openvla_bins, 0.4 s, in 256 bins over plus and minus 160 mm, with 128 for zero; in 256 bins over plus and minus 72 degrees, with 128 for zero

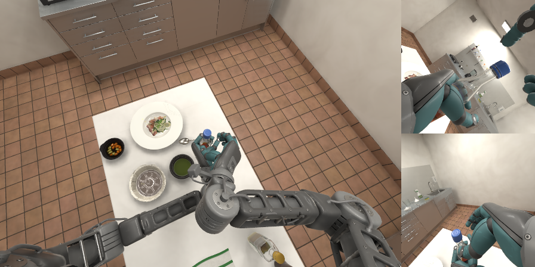R 36 28 536, -39 -29 87, 83 -52 20, 49, tips 15 15 124, 21 79 125, 4 80 125, -12 80 122. L 38 -6 671, 48 -83 28, 87 45 -19, 2, tips 15 -13 124, 20 -28 97, 6 -30 90, -9 -28 87. Base. Head 11 69. Camera 979, 0 -36 -93

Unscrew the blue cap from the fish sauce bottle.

128 126 129 128 128 128 121 128 131 128 128 125 128 128 126 128 128 125 128 128 128 128 128 128 128 0 128 128 128 128 128 128 128 128 128 128 128 128 128 128 128 128 128
